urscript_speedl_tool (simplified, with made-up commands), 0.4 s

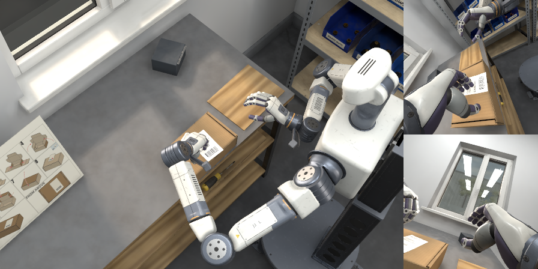R 195 1558 988, -86 44 26, -33 -86 38, 45, tips 15 17 124, 21 77 126, 4 77 125, -12 77 122, -27 79 109. L 12 1608 834, 6 100 7, -48 9 -87, 46, tips 15 -16 125, 21 -77 126, 4 -77 125, -13 -77 122, -28 -79 110. Base. Camera 2538, 1 87 49, 100 -1 0

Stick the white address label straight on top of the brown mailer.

right: speedl(in_tool([0.000, 0.000, 0.000, 0.00, 0.00, 0.00]), a=5)
right: rq_move(135)
right: set_thumb([0.000, 0.000, 0.000])
right: set_index([0.000, 0.000, 0.000])
right: set_middle([0.000, 0.000, 0.000])
right: set_ring([0.000, 0.000, 0.000])
right: set_little([0.000, 0.000, 0.000])
left: speedl(in_tool([-0.070, 0.155, -0.066, 0.17, -0.08, -0.16]), a=5)
left: rq_move(133)
left: set_thumb([0.000, 0.000, 0.000])
left: set_index([0.000, 0.000, 0.000])
left: set_middle([0.000, 0.000, 0.000])
left: set_ring([0.000, 0.000, 0.000])
left: set_little([0.000, 0.000, 0.000])
set_base([0.000, 0.000, 0.000])
